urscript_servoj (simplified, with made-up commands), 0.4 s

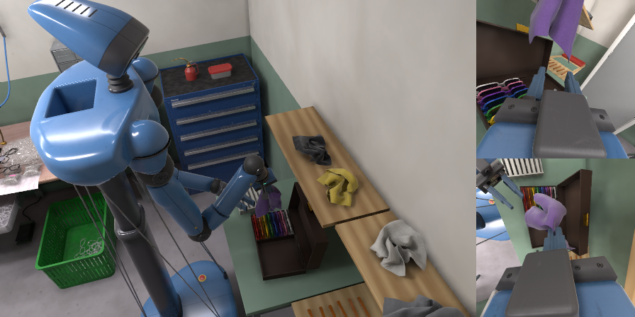R joints -14 7 127 11 -113 -72, 471 -77 391, 30 26 -92, 95 -1 31, 2. L joints -2 -14 73 113 -63 -116, 397 22 208, 54 -84 6, -83 -52 21, 41. Torso joints 841. Base. Camera 201 -1064 1463, 12 75 -66, 97 -24 -9
right: servoj([-0.2454, 0.1235, 2.2247, 0.1941, -1.9728, -1.2491])
right: rq_move(249)
left: servoj([-0.0352, -0.2519, 1.2662, 1.9792, -1.0983, -2.0328])
left: rq_move(144)
set_torso([0.841])
set_base([0.000, 0.000, 0.0000])

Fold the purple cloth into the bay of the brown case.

right: servoj([-0.2397, 0.1623, 2.2078, 0.1979, -1.9945, -1.2499])
right: rq_move(255)
left: servoj([-0.2083, -0.1509, 1.0059, 2.3407, -1.2007, -2.2610])
left: rq_move(145)
set_base([0.000, 0.000, 0.0003])
